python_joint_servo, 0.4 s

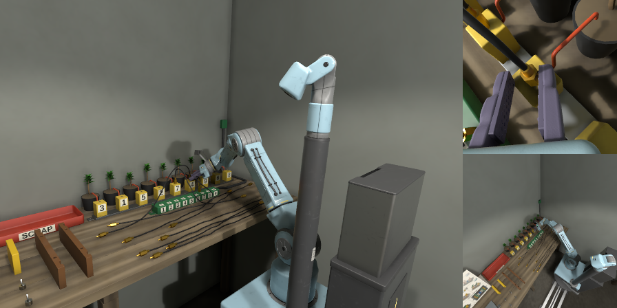R joints 9 43 -18 81 55 84 40, 712 -68 77, 50 70 -51, 82 -57 0, 24. Torso joints 327. Base. Camera -342 725 510, 68 -69 -23, -70 -71 5
arm.servo_j([0.164, 0.749, -0.318, 1.408, 0.961, 1.474, 0.690])
arm.gripper.move(0.024)
torso.move(0.327)
base.move(0.000, 0.000, 0.000)

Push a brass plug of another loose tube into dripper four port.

arm.servo_j([0.202, 0.710, -0.322, 1.391, 0.893, 1.536, 0.699])
